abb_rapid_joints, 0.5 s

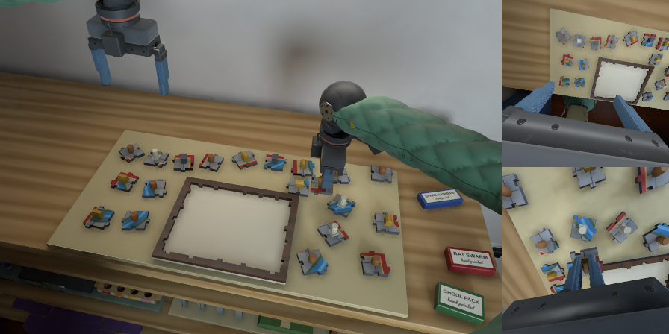R joints 122 56 -122 112 -76 79 -46, 714 -326 91, 0 0 -100, -99 -11 0, 13. L joints 119 36 -91 110 -62 97 -105, 639 63 321, 0 0 -100, 0 -100 0, 110. Torso joints 503. Camera 77 -316 733, 69 18 -70, 27 -96 2
T_ROB_R: MoveAbsJ [122.1,56.4,-122.1,112.2,-76.4,79.2,-46.4], vmax, fine, tool0;
T_ROB_R: g_MoveTo 13.1;
T_ROB_L: MoveAbsJ [119.4,36.4,-91.1,110.0,-62.4,97.0,-104.9], vmax, fine, tool0;
T_ROB_L: g_MoveTo 110.0;
Set_torso [502.8];

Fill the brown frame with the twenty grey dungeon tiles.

T_ROB_R: MoveAbsJ [121.1,52.0,-121.5,119.5,-76.8,75.5,-33.8], vmax, fine, tool0;
T_ROB_R: g_MoveTo 0.0;
T_ROB_L: MoveAbsJ [119.5,36.3,-91.1,109.9,-62.4,97.0,-104.8], vmax, fine, tool0;
